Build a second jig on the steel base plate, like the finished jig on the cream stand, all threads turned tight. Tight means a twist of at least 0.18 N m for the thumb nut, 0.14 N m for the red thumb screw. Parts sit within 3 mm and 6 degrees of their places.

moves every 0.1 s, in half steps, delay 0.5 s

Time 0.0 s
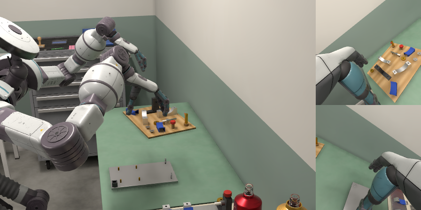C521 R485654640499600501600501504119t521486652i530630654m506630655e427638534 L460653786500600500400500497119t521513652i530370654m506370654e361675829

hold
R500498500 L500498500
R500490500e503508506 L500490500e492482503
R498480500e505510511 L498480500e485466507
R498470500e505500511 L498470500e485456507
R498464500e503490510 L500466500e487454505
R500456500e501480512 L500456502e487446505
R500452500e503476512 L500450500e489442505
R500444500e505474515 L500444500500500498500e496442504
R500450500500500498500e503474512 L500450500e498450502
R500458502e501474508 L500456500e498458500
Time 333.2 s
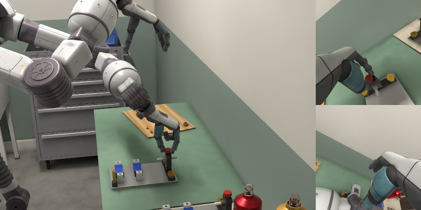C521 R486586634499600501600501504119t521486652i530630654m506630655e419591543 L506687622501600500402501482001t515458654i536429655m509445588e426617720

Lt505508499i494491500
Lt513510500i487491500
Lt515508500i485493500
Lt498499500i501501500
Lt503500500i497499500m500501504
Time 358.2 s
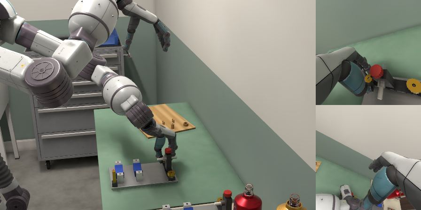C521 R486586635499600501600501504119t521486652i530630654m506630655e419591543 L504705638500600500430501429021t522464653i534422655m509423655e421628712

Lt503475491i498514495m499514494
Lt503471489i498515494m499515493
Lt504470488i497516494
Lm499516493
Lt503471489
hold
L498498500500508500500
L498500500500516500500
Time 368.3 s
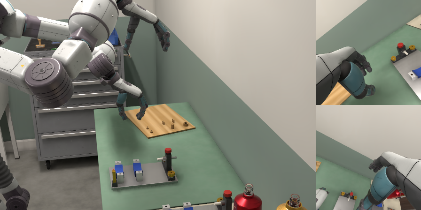C521 R486586635499600501600501504119t521486652i530630654m506630655e419591543 L469669664500600500402500482041t521473653i534411654m509412654e413608771

done
